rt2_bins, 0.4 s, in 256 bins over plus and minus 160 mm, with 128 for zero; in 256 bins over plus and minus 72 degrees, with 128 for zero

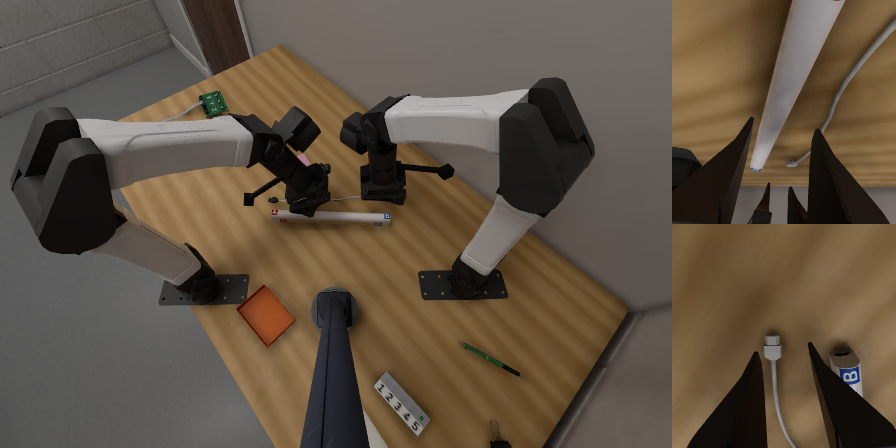R 273 -172 56, 1 -17 -99, -100 7 -2, 36. L 245 57 58, -3 -49 -87, 100 -2 -2, 45. Camera -97 -1 625, 46 -1 -89, -2 -100 0

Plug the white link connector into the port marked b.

0 133 125 117 127 130 130 131 122 127 126 128 128 125 101
